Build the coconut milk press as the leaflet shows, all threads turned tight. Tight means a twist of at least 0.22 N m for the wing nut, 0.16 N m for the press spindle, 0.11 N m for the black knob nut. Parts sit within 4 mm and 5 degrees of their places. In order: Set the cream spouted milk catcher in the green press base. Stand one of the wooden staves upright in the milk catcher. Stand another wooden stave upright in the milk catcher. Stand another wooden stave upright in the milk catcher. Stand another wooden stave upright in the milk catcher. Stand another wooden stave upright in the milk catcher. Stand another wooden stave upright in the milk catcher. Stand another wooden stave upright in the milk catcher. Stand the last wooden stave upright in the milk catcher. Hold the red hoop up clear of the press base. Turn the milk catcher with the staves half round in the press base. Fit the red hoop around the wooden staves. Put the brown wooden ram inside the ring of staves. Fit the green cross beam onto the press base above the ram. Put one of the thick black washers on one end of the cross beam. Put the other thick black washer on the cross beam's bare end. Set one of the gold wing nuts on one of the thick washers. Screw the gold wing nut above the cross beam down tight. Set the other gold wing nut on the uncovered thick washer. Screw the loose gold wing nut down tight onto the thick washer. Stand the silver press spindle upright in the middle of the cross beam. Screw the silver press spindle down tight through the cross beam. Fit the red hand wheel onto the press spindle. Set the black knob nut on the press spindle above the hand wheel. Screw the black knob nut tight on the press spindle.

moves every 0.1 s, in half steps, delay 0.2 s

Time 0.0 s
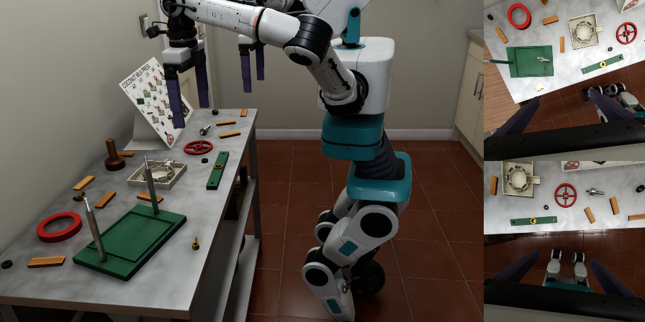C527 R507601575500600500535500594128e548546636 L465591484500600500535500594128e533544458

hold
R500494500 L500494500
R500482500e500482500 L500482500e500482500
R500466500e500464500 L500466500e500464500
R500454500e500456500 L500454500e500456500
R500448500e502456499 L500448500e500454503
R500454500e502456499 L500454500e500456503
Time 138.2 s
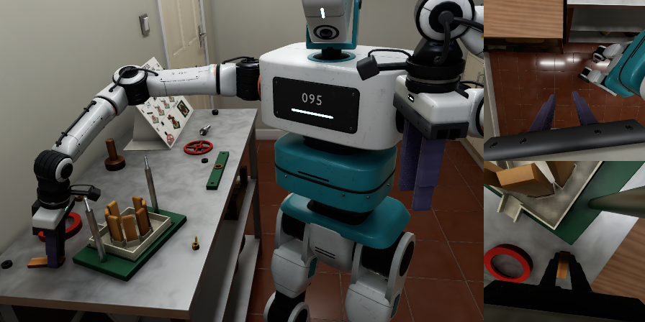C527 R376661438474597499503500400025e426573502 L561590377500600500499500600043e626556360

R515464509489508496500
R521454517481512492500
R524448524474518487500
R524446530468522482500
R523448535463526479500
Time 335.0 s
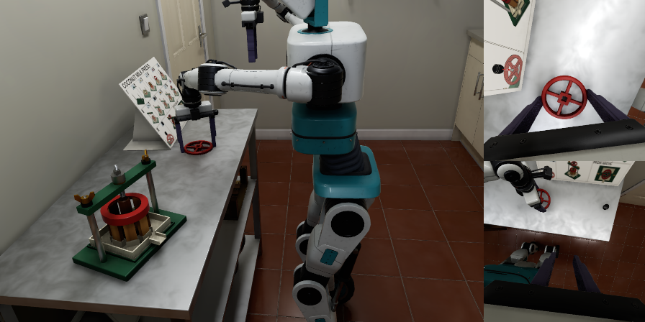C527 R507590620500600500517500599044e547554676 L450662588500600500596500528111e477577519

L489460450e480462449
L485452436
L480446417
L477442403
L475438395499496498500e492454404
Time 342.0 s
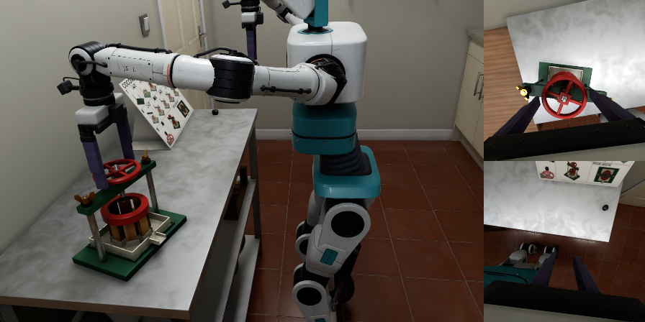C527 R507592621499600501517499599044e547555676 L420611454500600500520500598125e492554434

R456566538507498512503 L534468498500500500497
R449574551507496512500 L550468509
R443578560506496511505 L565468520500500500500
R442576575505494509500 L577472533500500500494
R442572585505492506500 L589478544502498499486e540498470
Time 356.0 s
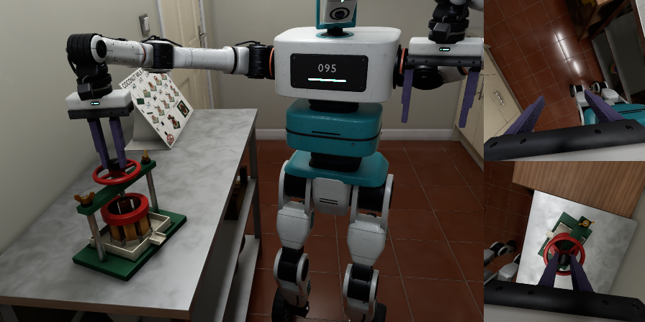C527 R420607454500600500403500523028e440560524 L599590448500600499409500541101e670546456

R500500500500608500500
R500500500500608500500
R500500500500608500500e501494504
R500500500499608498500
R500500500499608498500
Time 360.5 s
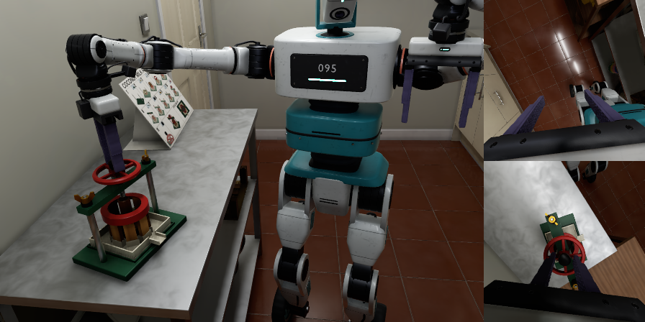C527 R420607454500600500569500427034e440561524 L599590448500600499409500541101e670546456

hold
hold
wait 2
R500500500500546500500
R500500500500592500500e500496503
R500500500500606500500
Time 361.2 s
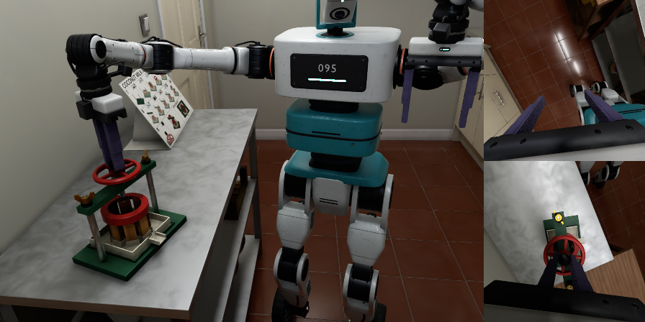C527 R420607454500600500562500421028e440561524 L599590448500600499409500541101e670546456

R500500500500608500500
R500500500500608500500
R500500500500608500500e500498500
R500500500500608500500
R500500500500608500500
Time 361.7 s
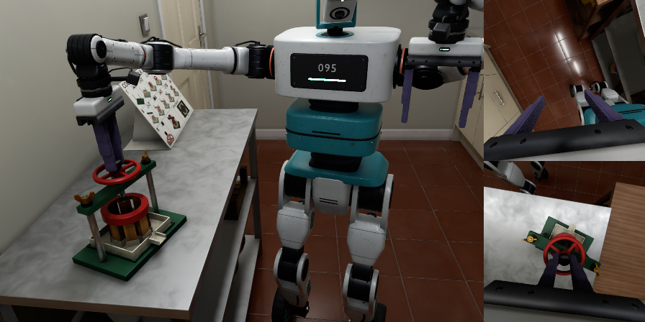C527 R420607454500600500464500407028e440561524 L599590448500600499409500541101e670546456

R500500500502608499500e503494500
R500500500502608499500
R500500500500608500500
R500500500500610500500
R500500500500610500500e501494502
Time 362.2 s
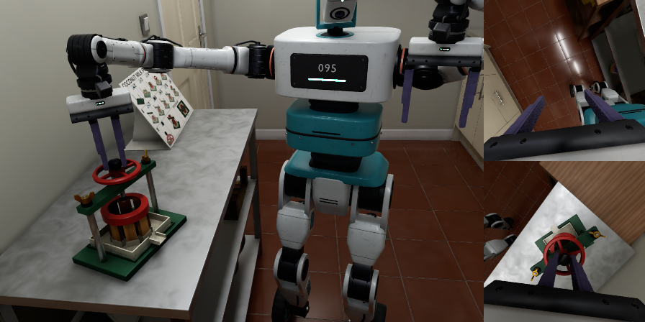C527 R420607454500600500404500473028e440560524 L599590448500600499409500541101e670546456

R500500500500602500500
R500500500499576498500
R500500500499550498500
R500500500500538500500
R500500500500536500500
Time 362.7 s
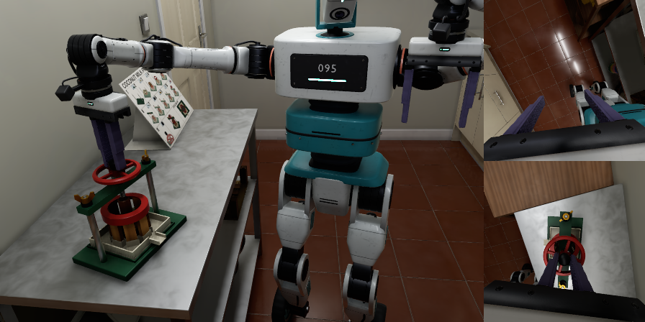C527 R420607454500600500418500557028e440560524 L599590448500600499409500541101e670546456

R500500500499536498500
R500500500499540498500
R500500500500566500500
R500500500500594500500e501494502
R500500500499606498500
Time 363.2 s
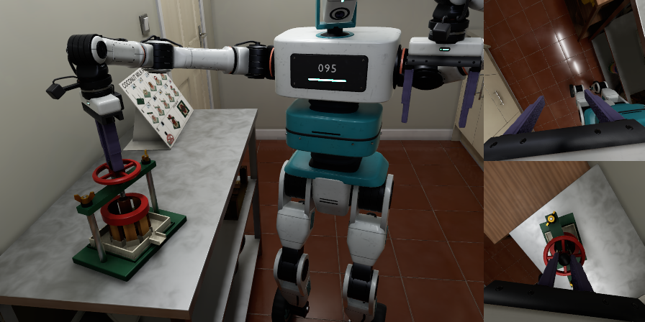C527 R420607454500600500454500589028e440560524 L599590448500600499409500541101e670546456

R500500500499608498500
R500500500500608500500
R500500500500608500500e500496500
R500500500500608500500
R500500500500606500500
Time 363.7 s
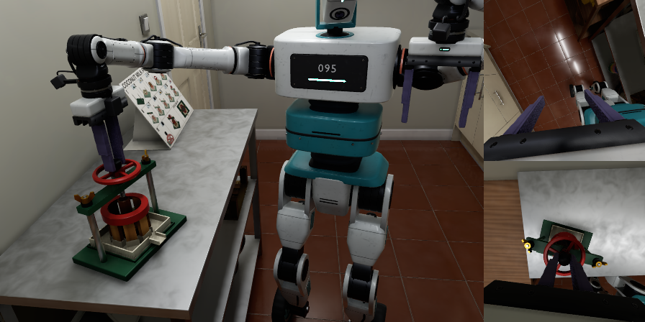C527 R420607454500600500543500590028e440560524 L599590448500600499409500541101e670546456

R500500500500590500500
R500500500500570500516e501494504
R500500500500540500500
hold
R500500500500502500500
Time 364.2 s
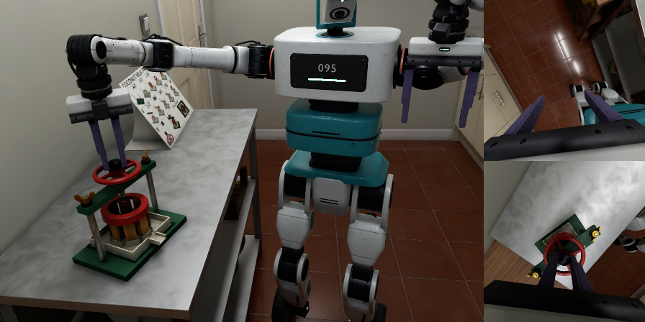C527 R420607454500600500596500528028e440559524 L599590448500600499409500541101e670546456

hold
hold
R500500500500492500500
R500500500500454500500
R500500500500412500500
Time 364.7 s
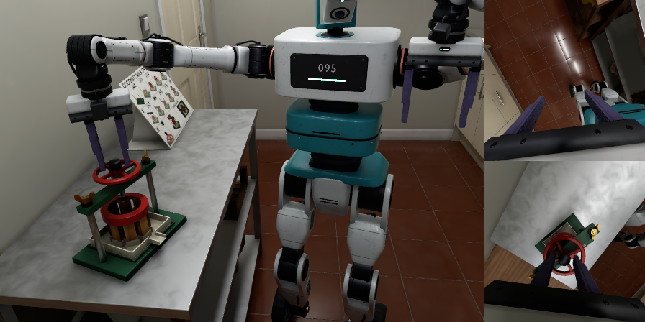C527 R420607454500600500596500530044e440559524 L599590448500600499409500541101e670546456

R500500500500394500500
R500500500500392500500
R500500500500392500500e501496504
R500500500500392500500
R500500500500392500500
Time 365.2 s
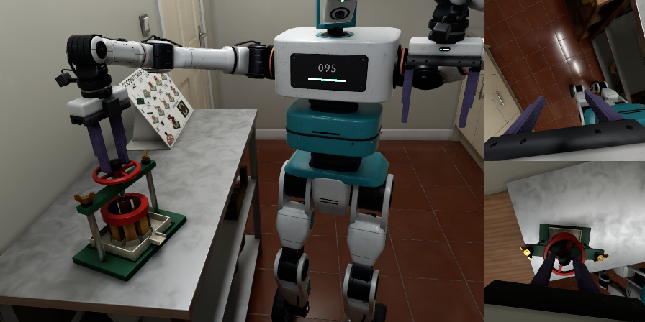C527 R420607454500600500532500595044e440560524 L599590448500600499409500541101e670546456

R500502500500392500500
R500500500500392500500
R500500500500392500500e501496502
R500500500500392500500
R500498500500392500500
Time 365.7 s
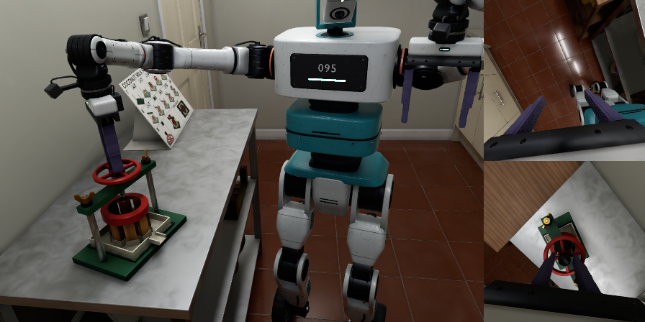C527 R420607454500600500442500582044e440561524 L599590448500600499409500541101e670546456

R500500500500392500500
R500500500500392500500e501498504
R500500500498392501500
R500500500498392501500
R500500500500392500500
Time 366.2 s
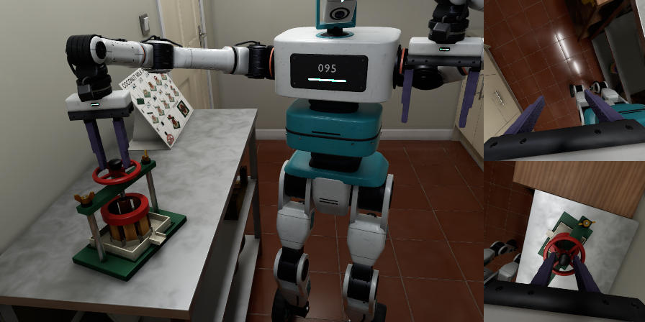C527 R420607454500600500400500492044e440560524 L599590448500600499409500541101e670546456

R498500501501392502500
R500500500501392502500e502496499
R500500500500392500500
R500500500499392498500
R500502500500392500500
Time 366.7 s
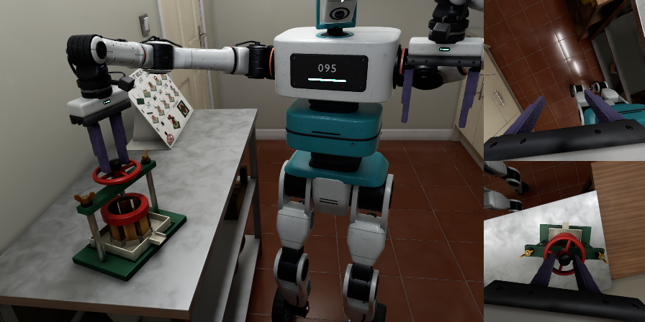C527 R420607454500600500466500406044e440560524 L599590448500600499409500541101e670545456

R499500498498392501500e500496503
R500500500498396501473
R500498500500410500500
R500500500500430500500
R500502500500462500500
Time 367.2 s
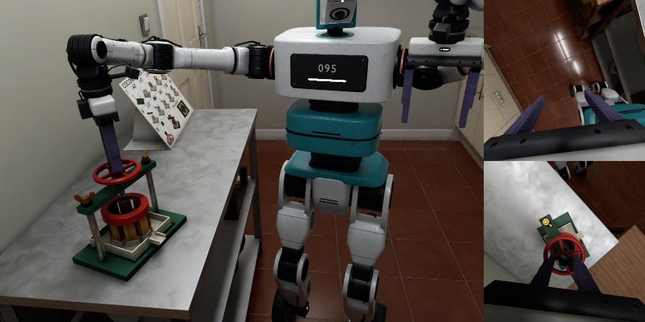C527 R420607454500600500553500415044e440561524 L599590448500600499409500541101e670546456

R500500500500488500500
hold
hold
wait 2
R500500500500546500500
R500500500500592500500e500496503
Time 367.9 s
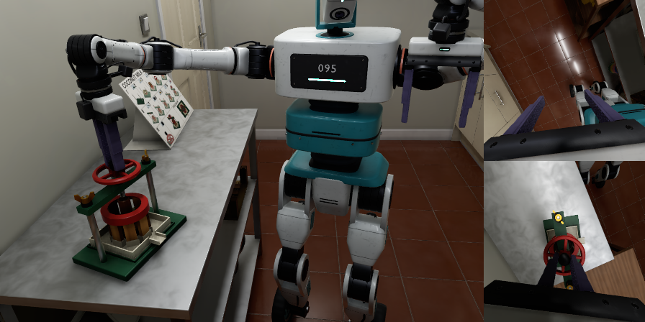C527 R420607454500600500572500431029e440561524 L599590448500600499409500541101e670546456

R500500500500608500500
R500500500500608500500
R500500500500608500500e500498500
R500500500500608500500
R500500500500608500500
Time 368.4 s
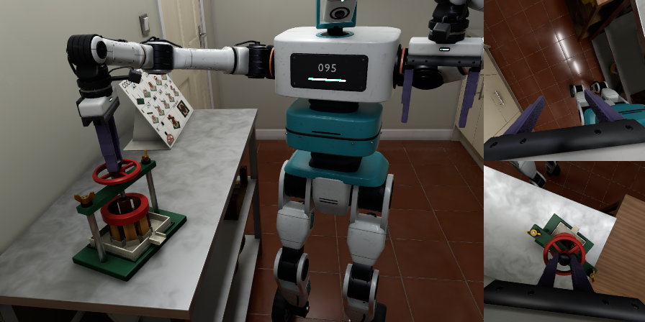C527 R420607454500600500484500401029e440561524 L599590448500600499409500541101e670545456

R500500500500608500500e501494502
R500500500500608500500
R500500500500608500500
R500500500499608498500
R500500500499608498500
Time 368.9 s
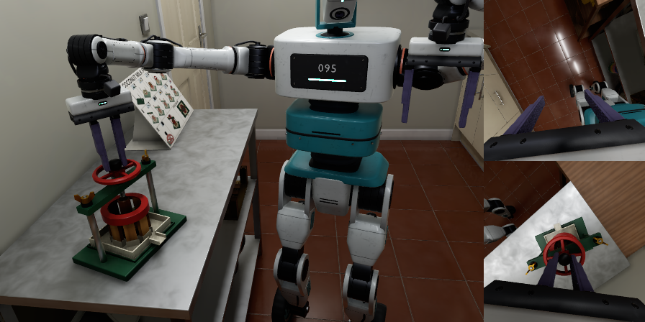C527 R420607454500600500407500464029e440560524 L599590448500600499409500541101e670546456

R500500500500608500500e500496500
R500500500500608500500
R500500500500608500500
R500500500499610498500e500494500
R500500500499610498500
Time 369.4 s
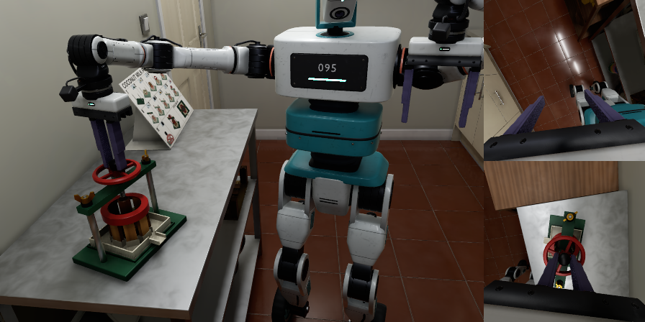C527 R420607454500600500421500562029e440560524 L599590448500600499409500541101e670545456

R500500500500608500500
R500500500499608498500
R500500500499608498500
R500500500500608500500e501496504
R500500500500608500500
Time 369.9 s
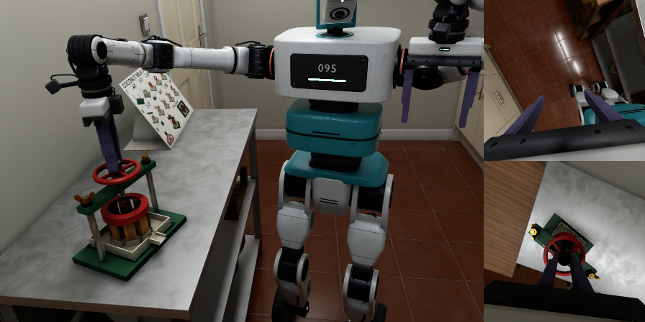C527 R420607454500600500514500599029e440560524 L599590448500600499409500541101e670546456

R500500500500608500500
R500500500500606500500
R500500500500590500500e501494504
R500500500500568500515
R500500500500538500500
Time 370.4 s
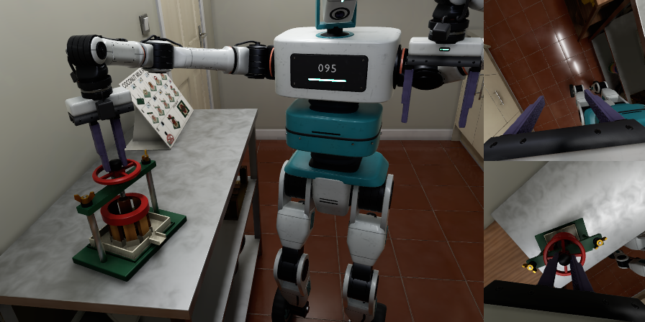C527 R420608454500600500587500550029e440560524 L599590448500600499409500541101e670546456

hold
hold
R500500500500492500500
R500500500500454500500
R500500500500414500500
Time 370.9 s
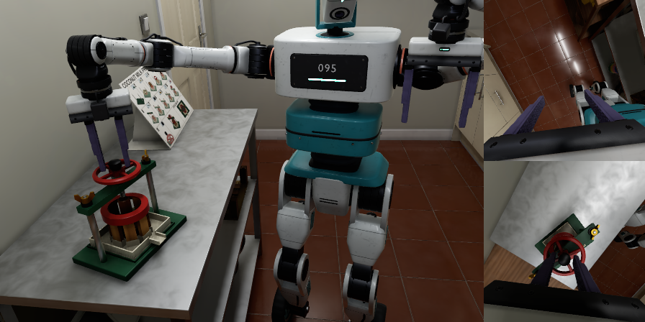C527 R420608454500600500596500529044e440559524 L599590448500600499409500541101e670546456

R500502500500396500500
R500500500500392500500e501496504
R500500500500392500500
R500498500500392500500
R500502500500392500500
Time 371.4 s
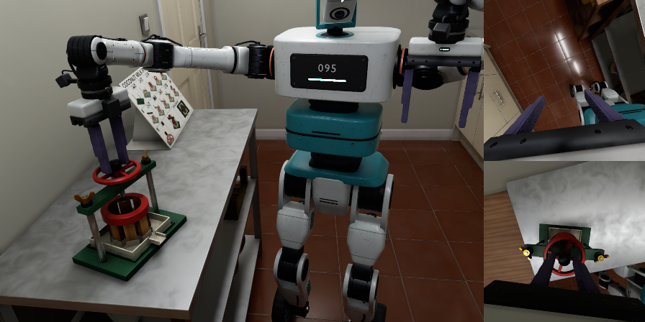C527 R420608454500600500541500591044e440559524 L599590448500600499409500541101e670546456

R500500500500392500500
R498500501500392500500e500498500
R500500500500392500500
R500500500500392500500
R500500500500392500500
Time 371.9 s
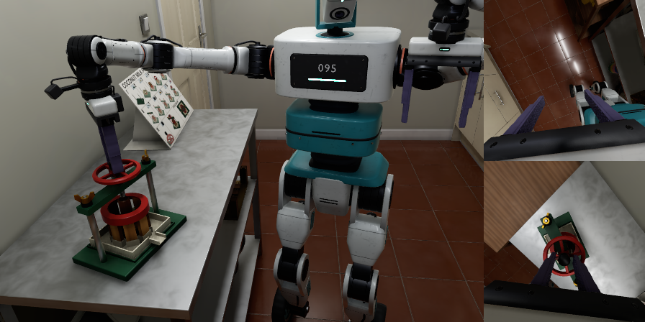C527 R420608454500600500443500582044e440560524 L599590448500600499409500541101e670546456

R500500500500392500500e500496497
R500500500500392500500
R500498500498392501500
R500500500498392501500
R498502501500392500500e500498500
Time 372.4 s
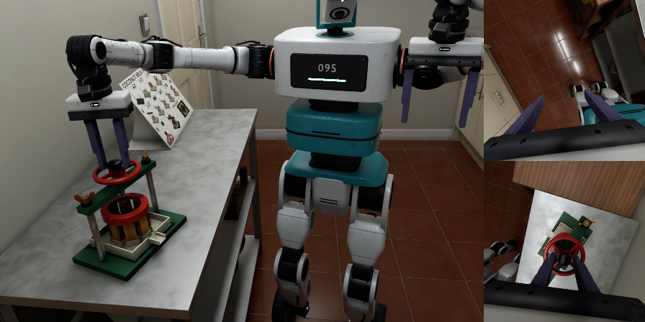C527 R420607454500600500402500482044e440561524 L599590448500600499409500541101e670545456

R500500500500392500500
R500498500500392500500
R500500500501392502500
R500502500498392501500e498498501
R502500499498392501500
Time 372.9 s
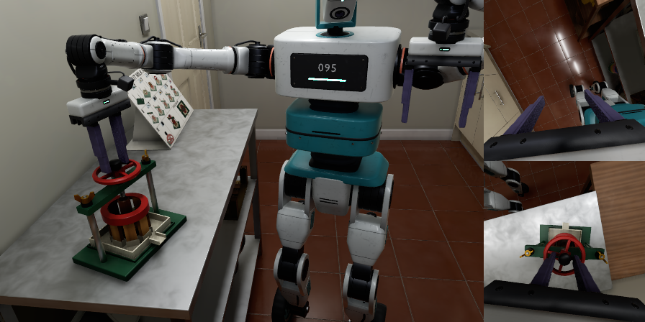C527 R420607454501600500456500410044e440561524 L599590448500600499409500541101e670545456

R500498500500392500500
R500500500500394500473
R500502500500410500500
R500500500500432500500e501496504
R500500500500462500500
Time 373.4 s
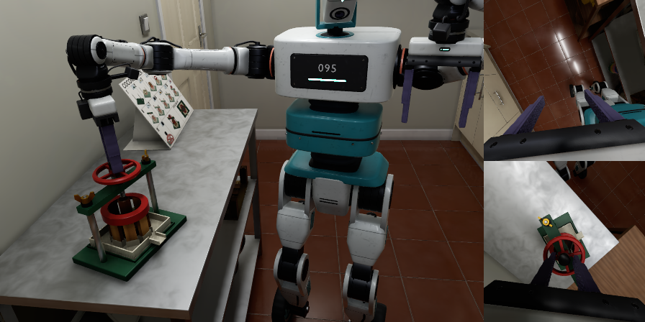C527 R420608454500600500559500419044e440562524 L599590448500600499409500541101e670546456

R500498500500486500500
hold
hold
hold
hold
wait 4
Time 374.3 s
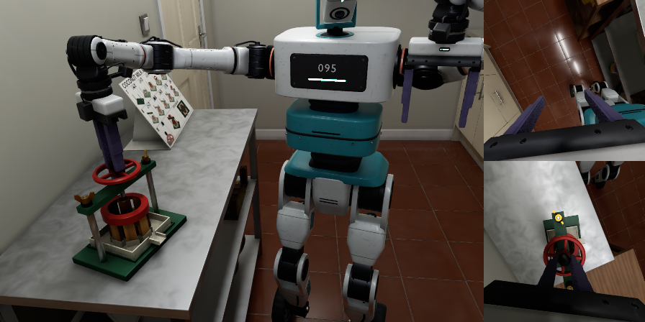C527 R420608454500600500572500431028e440561524 L599590448500600499409500541101e670545456

R500496500500546500500
R500498500500594500500
R500498500500608500500
R500498500500608500500e501494504
R500498500500608500500
R500498500500608500500
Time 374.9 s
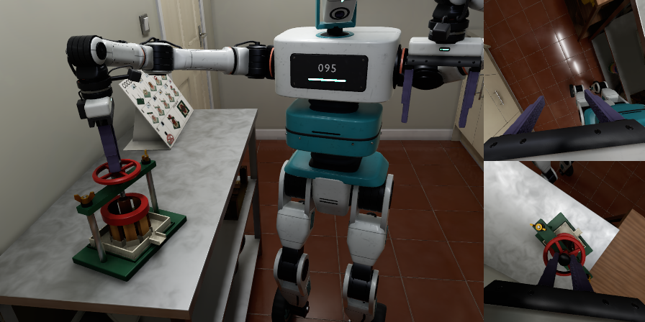C527 R420608454500600500504500400028e440561524 L599590448500600499409500541101e670546456

R500498500500608500500
R500498500500608500500e501494502
R500498500500608500500
R500498500500608500500
R500498500500608500500
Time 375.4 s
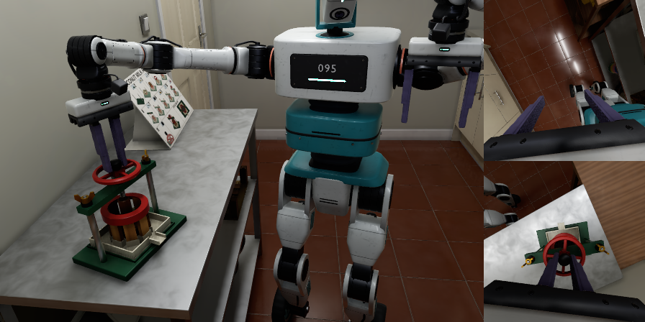C527 R420608454500600500416500446028e440560524 L599590448500600499409500541101e670546456

R500498500500608500500
R500498500500608500500e500494500
R500498500500608500500
R500498500500608500500
R500498500500608500500
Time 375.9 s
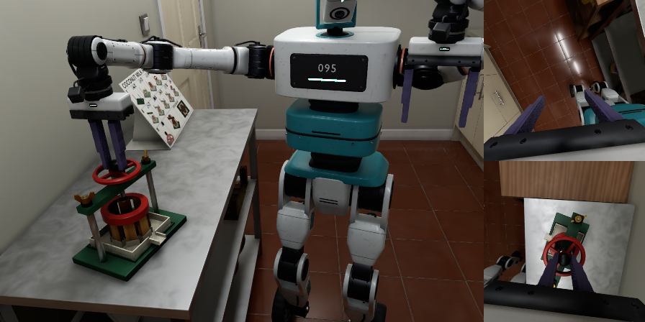C527 R420608454500600500406500535028e440560524 L599590448500600499409501541101e670545456

R500498500500608500500e501494502
R500498500500608500500
R500498500500608500500
R500498500499608498500
R500498500499610498500e500494500
